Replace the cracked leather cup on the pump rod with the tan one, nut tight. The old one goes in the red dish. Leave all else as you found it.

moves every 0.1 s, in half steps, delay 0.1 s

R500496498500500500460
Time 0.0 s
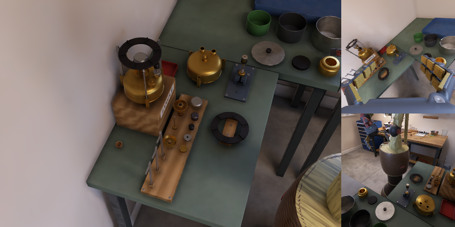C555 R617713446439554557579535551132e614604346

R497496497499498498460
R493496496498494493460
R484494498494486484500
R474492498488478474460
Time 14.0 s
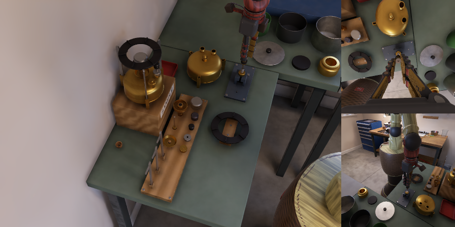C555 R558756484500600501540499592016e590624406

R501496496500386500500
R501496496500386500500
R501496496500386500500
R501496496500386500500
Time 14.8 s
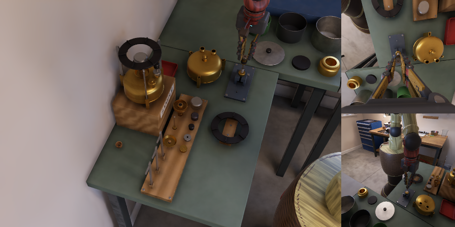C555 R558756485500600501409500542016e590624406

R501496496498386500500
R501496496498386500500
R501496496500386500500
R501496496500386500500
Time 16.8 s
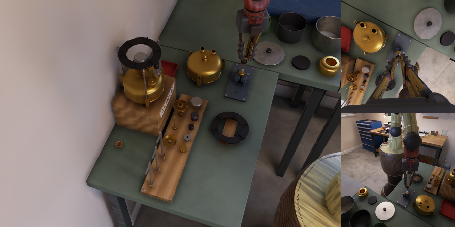C555 R558756484500600501599500515018e590624406

hold
hold
hold
hold
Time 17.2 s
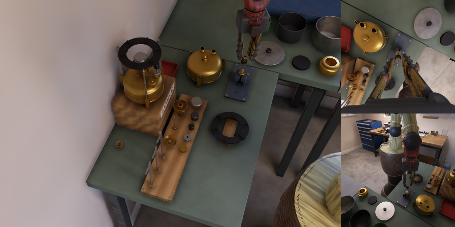C555 R558756484500600501599500515026e590624406

hold
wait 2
R500496498500524500500
R500496498500550500500
R500498498500580500500
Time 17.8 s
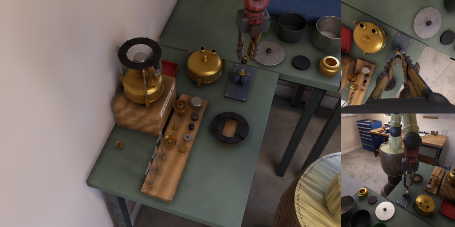C555 R558756484500600500600500509024e590624406

R500498498500600500500
R502496499500610498500
R502496499500614498500
R500496498502614500500
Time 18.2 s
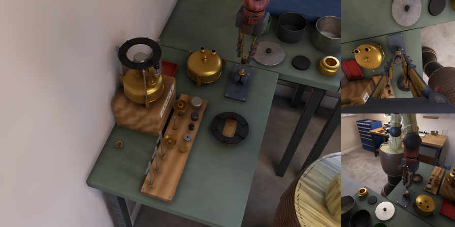C555 R558756485500600500583500445024e590624406

R501496496502614500500
R501496496500614500500
R501496496500614500500
R500496498500614500500
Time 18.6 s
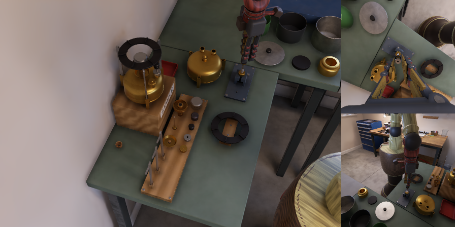C555 R558756484500600501515501401024e590624406

R500496498500614500500
R500496498500614500500
R501498496500614500500
R501496496500614500500
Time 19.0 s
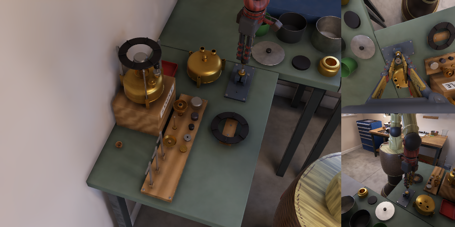C555 R558756485500600501437501422024e590624406

R501496496500614500500
R500496498500612500500
R501496496500612500500
R501496496500614500500
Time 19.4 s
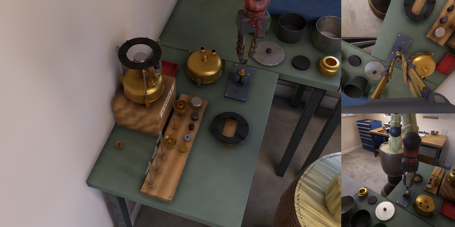C555 R558756484500600500401500483024e590624406

R501496496500614498500
R500496498500614498500
R499496498502614500500
R499496498502614500500
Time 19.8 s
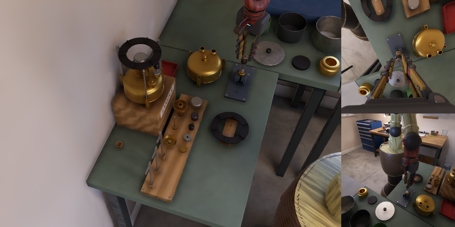C555 R558756484501600500427501569024e590624406

R501496496500614500500
R501498496500614500500
R500498498502614500500
R499496498502612500500
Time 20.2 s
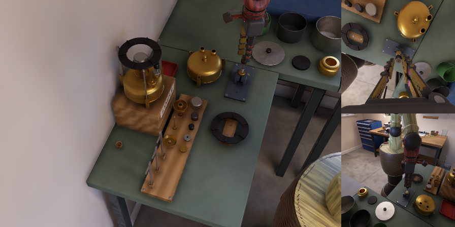C555 R558756484500600500502500600024e590624406

R499496498500610500488
R499496496500592500500
R500498498500562500500
R500496498500512500500
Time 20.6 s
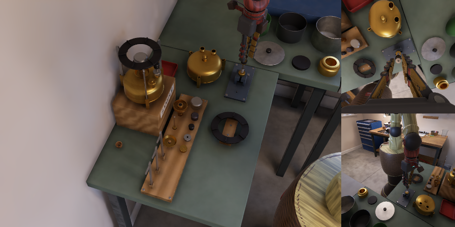C555 R558756484500600501571499571024e590624406

R501496496500464500500
R501496496500424500500
R501496496500400500500
R501496496500388500495
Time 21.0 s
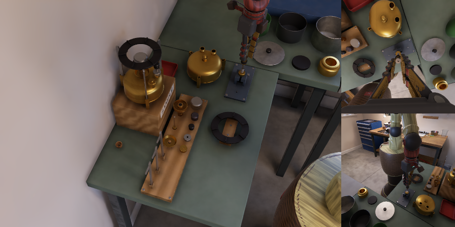C555 R558756484500600500557499582016e590624406

R501496496500386500500
R501496496500386500500
R501496496500386500500
R501496496500386500500
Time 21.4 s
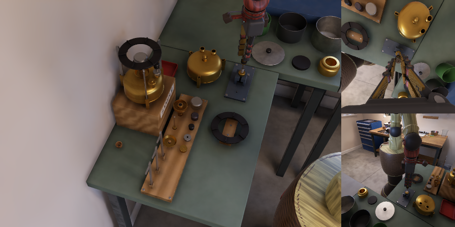C555 R558756484501600501479499598016e590624406

R501496496500386500500
R501496496500386500500
R501496496498386500500
R501496496498386500500
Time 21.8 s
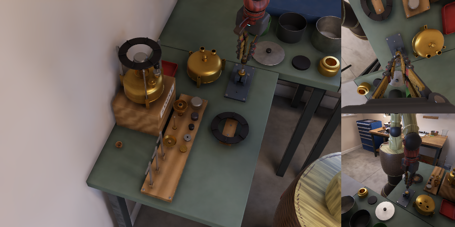C555 R558756485500600501414500551016e590624406

R501496494500386500500
R501496494500388500500
R503496497498388500500
R503496497498386500500
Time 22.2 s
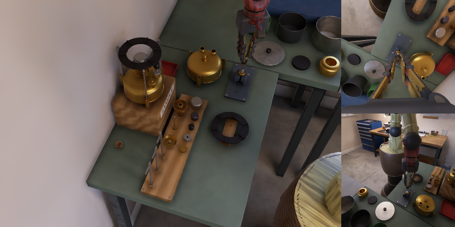C555 R558756485500600501404501471016e590624406

R503496497500386500500
R501496496500386500500
R501496496500386498500
R501496496500386498500
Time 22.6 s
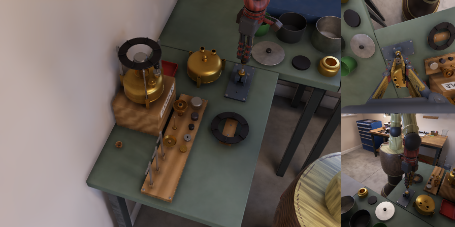C555 R558756485500600501456501410016e590624406

R501496496500386500500
R503496497500386500500
R503496497500386500500
R503496497500386498500
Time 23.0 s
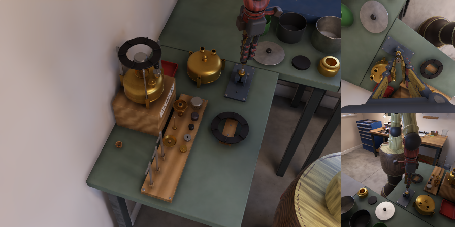C555 R558756485500600501537501407016e590624406

R501496496500386498500
R501496496500386500500
R501496496498390500500
R501496496500410500500
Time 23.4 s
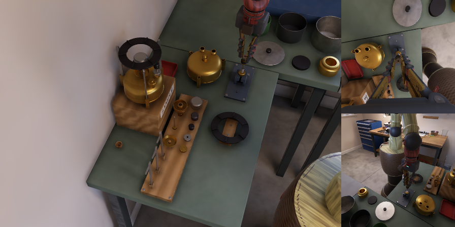C555 R558756484500600501589500455016e590624406

R501496496500434500510
R501496496500464500508
hold
R501496496500498500500
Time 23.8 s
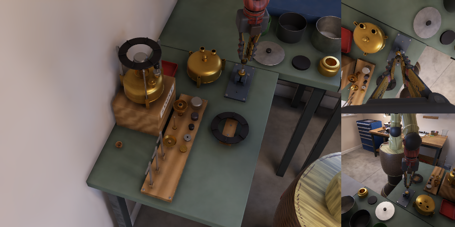C555 R558756484500600500599500514016e590624406

hold
hold
hold
hold
R500496498500524500500
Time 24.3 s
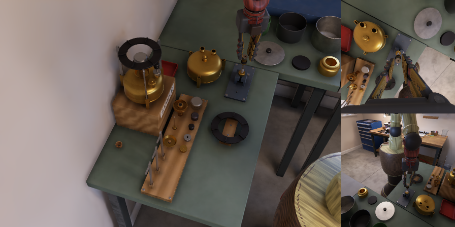C555 R558756484500600500599500515024e590624406

R500496498500550500500
R500496498500580498500
R500496498502600499500
R500496498502610500500
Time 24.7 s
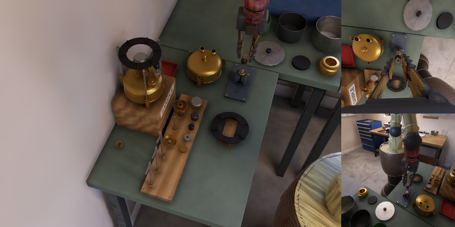C555 R558756484501600500596499472024e590624406

R501496496500614500500
R502498499500614500500
R500498498500614500500
R500498498500614500500
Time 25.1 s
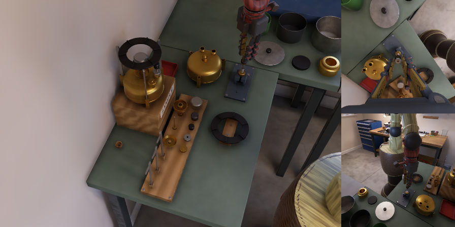C555 R558756484500600501554500416024e590624406

R501496496500614500500
R503496497500614500500
R503496497500614500500
R500496498500614498500
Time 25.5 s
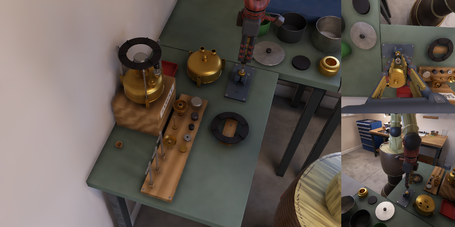C555 R558756484500600500464500407024e590624406

R500496498500614498500
R501496496500612500500
R501496496502612500500
R501496496502614500500
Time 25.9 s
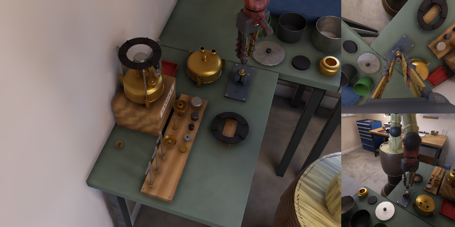C555 R558756484501600500412501453024e590624406

R499496496500614500500
R501498496500614500500
R500498498500614500500
R500496498500614500500
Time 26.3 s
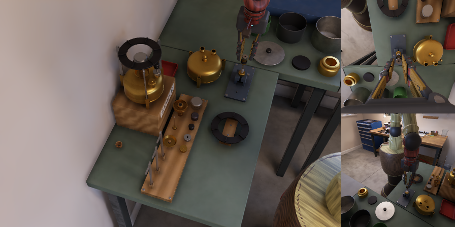C555 R558756484501600501410500543024e590624406

R499496498500614500500
R499496496500614500500
R499496496500614500500
R501496496502614500500
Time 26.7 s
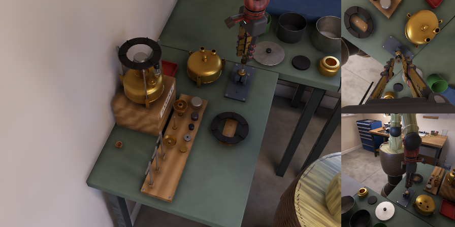C555 R558756484500600500471500596024e590624406

R500496498502614499500
R500496498500612498500
R499496498500608500488
R499498498500592500500
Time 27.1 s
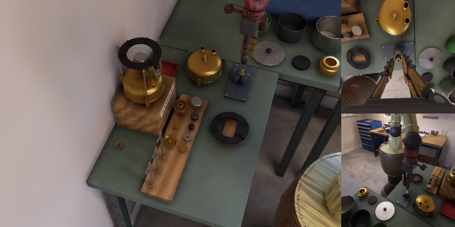C555 R558756484501600500550499586024e590624406

R501498496500564500500
R500496498502514500500
R501496496502464500500
R501496496500422500500
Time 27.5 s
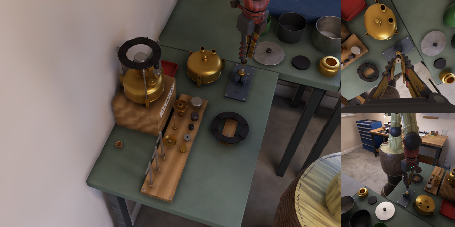C555 R558756484500600501574499567017e590624406

R501496496500398500500
R501496496500388500495
R501496496500386500500
R501496496500386500500
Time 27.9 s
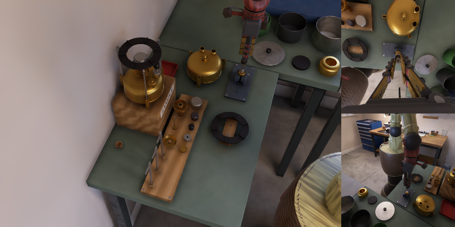C555 R558756484500600501510499599016e590624405

R501496496500388500500
R501496496498388500500
R501496496498386500500
R501496494500386500500
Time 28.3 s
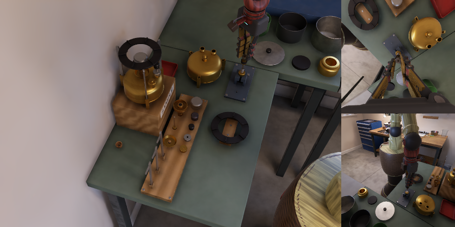C555 R558756485500600501434500575016e590624406

R501496494500386500500
R501496494498386500500
R501496494498386500500
R501496494498386500500
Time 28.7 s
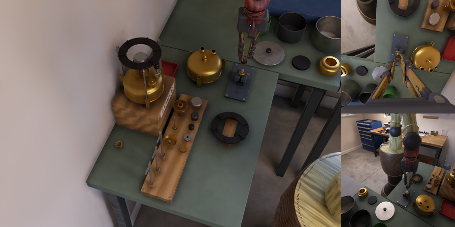C555 R558756485500600501400500502016e590624405

R501496494500386500500
R503496495500386500500
R503496495499386498500
R503496497499386498500
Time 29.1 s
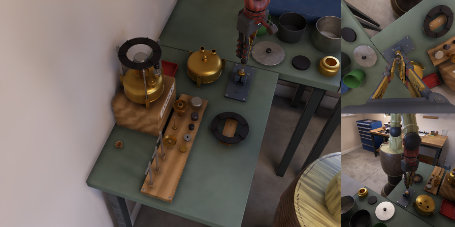C555 R558756485499600501431501428016e590624405

R503496497499386498500
R503496497500386500500
R503496497500386500500
R503496497500386500500
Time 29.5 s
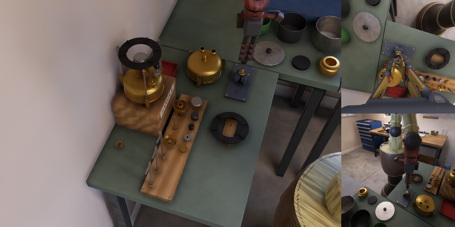C555 R558756485500600501507501400016e590624406

R503496497500386498500
R503496497500386498500
R503496497500386500500
R503496497500388500500
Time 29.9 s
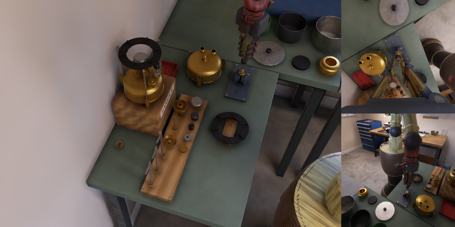C555 R558756484500600501578500438016e590624405

R501496496500390500500
R501496496500408498500
R501496496500434500510
R501496496500464500508
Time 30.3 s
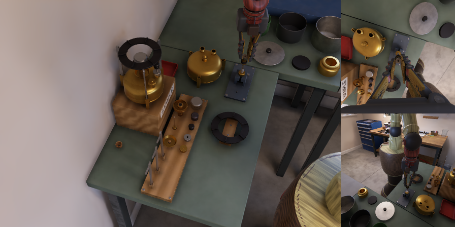C555 R558756484500600501600500499016e590624405

hold
hold
R500496498
hold
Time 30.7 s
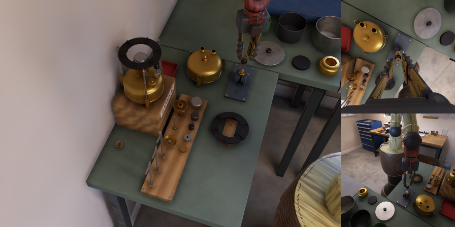C555 R558756484500600501599500515024e590624405

hold
hold
R500496498500524500500
R500496498500550500500
R500496498500578500500
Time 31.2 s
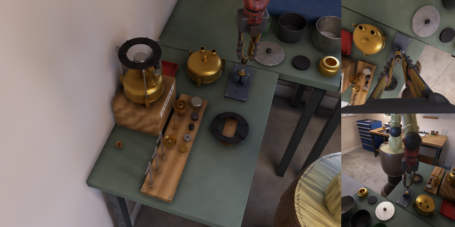C555 R558756484500600500600500503024e590624406

R500496498500600500500
R500496498500612500500
R501496496500614498500
R503498497500614498500
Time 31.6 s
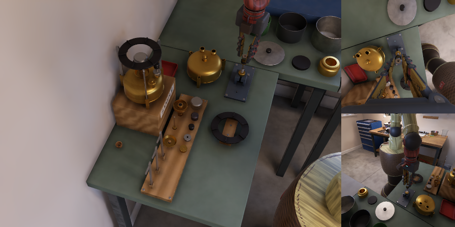C555 R558756485500600500577500436024e590625406

R500498498502614500500
R500496498502614500500
R500496498500614500500
R501496496500614500500
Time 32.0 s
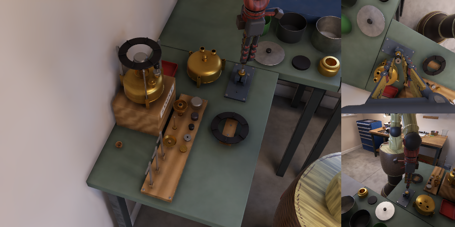C555 R558756485500600501515501401024e590624406

R501496496500614500500
R501496496500612500500
R502496499500612500500
R502498499500614500500
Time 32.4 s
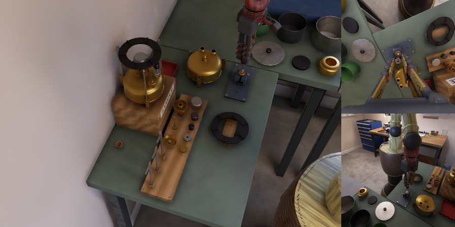C555 R558756484500600501430501428024e590624405

R501498496500614500500
R501496496500614500500
R501496496500614500500
R501496496500614500500
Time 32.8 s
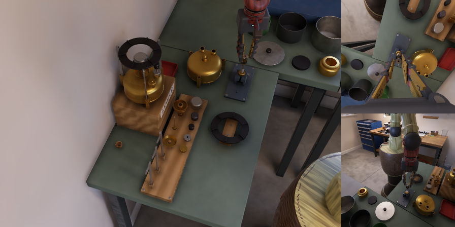C555 R558756484500600500400500503024e590624406

R499496496500614500500
R499496496500614498500
R499496498500614498500
R500496498502614500500
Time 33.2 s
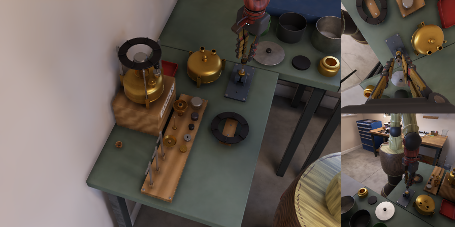C555 R558756484501600500435500576024e590624405

R500496498502612500500
R501496496500612500500
R499498496500614500500
R499498498500614500500
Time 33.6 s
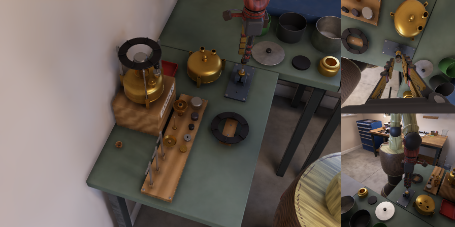C555 R558756484501600500511500599024e590624405

R499496498500610500488
R500496498502592500500
R501496496502564500500
R501496496500512500500
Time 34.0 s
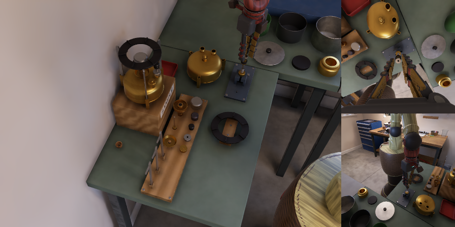C555 R558756484500600501574499567024e590625405

R500496498500464500500
R500498498500424500500
R501498496500400500500
R501498496500388500500
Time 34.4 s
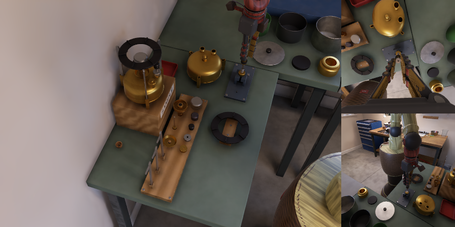C555 R558756484500600501549499587016e590624405

R501498496500386500495
R501498496500386500500
R501498496500386500500
R501498496500386500500
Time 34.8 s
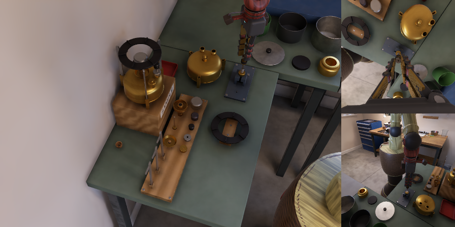C555 R558756484500600501469499595016e590624405

R501498496500386500500
R501498496500386500500
R501498496498386500500
R501498494498386500500
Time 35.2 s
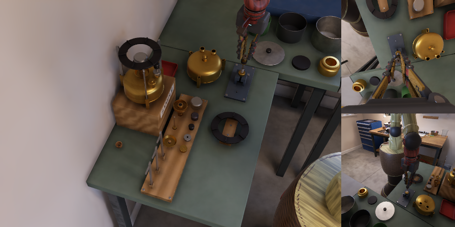C555 R558756485500600501409500542016e590624405

R501498494500386500500
R501498494500386500500
R501498496498386500500
R501498496498386500500
